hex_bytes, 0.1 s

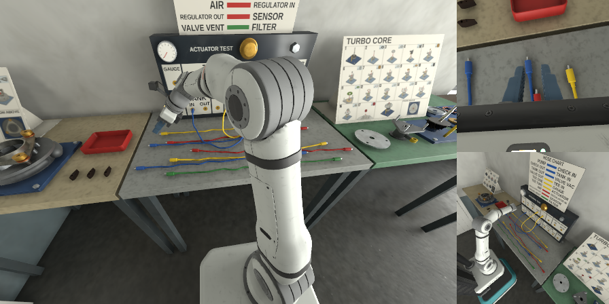R -285 352 508, -69 72 -4, -5 0 100, 23. Base. Camera 1278, 0 69 72, 100 0 0

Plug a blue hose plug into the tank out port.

7E97F98768278037FFCB2800800800
